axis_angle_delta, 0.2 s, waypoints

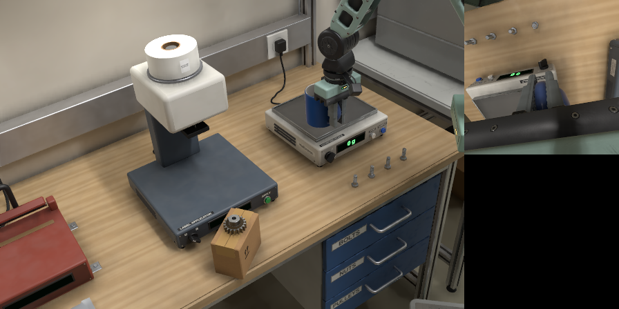R 581 -185 173, -1 1 -100, 70 71 0, 14. Camera 526 963 950, 23 -76 -60, -97 -21 -10

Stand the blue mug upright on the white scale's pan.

position: 0.1 -5.3 0.5; rotation: -0.81 -0.58 -0.06 0.7; gripper: 0.0
